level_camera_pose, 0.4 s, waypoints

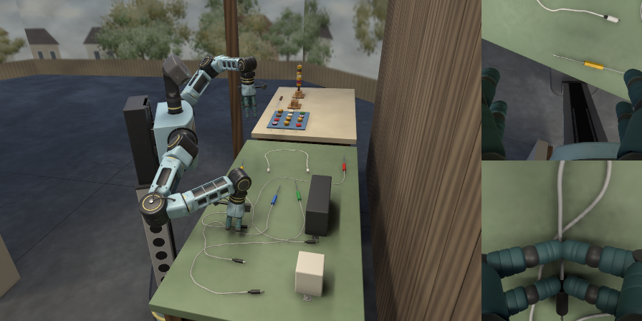R -71 852 1063, -16 99 2, 9 0 100, 0, tips 19 -5 108, 19 6 108, -19 9 108, -19 -9 108. L 11 577 1612, 0 100 0, 16 0 -99, 112, tips 19 66 131, 19 -66 131, -19 -66 131, -19 66 131. Base. Camera 853, -2 47 88, 100 5 0
R482713516484599502509500600000t500500500i500500500m500500500r500500500 L503644653500600500516500401112t500500500i500500500m500500500r500500500 B500500500

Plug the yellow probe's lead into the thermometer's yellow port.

R484704517487599501509501600000t500502498i500494496m500495497r500505497
